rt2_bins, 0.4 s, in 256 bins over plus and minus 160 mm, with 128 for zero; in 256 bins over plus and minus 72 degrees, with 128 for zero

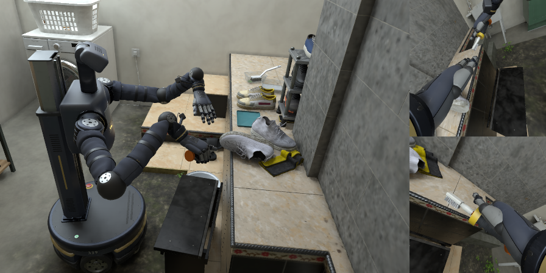R 517 -375 832, 17 -12 -98, 89 -41 21, 0, tips 65 96 78, 21 42 88, 5 38 83, -11 38 76, -29 41 67. L 540 -52 857, -10 -17 -98, -27 95 -14, 30, tips 55 -104 74, 27 -143 97, 4 -154 102, -18 -145 98, -40 -123 85. Base. Camera 335 -1332 1564, 16 83 -53, 99 -15 6

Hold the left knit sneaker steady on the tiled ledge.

0 128 128 128 128 128 128 255 128 128 128 128 128 128 128 128 128 128 128 128 128 128 128 128 128 128 128 128 128 176 128 128 128 128 128 128 128 128 128 128 128 128 128 128 128 131 128 128
